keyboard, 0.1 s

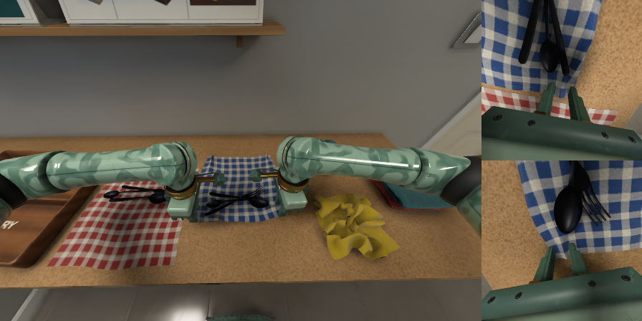R 117 433 231, -1 100 0, -9 0 100, 26. L -133 433 213, 0 100 0, -1 0 -100, 26. Base. Head 0 46. Camera 1266, 0 72 70, 100 0 0

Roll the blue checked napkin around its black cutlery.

R> x3 L> w1 x3
